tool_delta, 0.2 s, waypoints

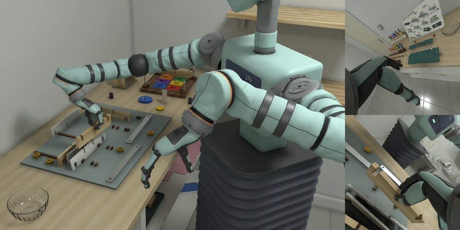R -277 694 1184, -1 100 0, 93 1 -37, 9, tips 13 28 104, 17 50 105, 3 50 105. L 0 467 605, 0 100 0, 91 0 42, 81, tips 13 10 103, 18 -89 104, 3 -90 105. Base. Camera 828, 1 48 88, 100 -2 0

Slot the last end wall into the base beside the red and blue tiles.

R520501476499500517491t501512496i500493497m500496498 L501500500500500500500 B500500500
